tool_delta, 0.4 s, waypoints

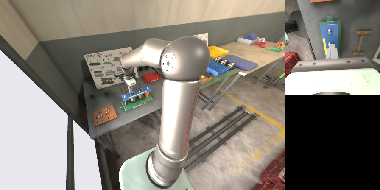R -85 466 488, 0 100 0, -48 0 88, 0. Base. Head -22 46. Camera 599, 0 72 69, 100 0 0

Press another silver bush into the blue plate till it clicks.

R499503516500500500501 B500500500 E500500
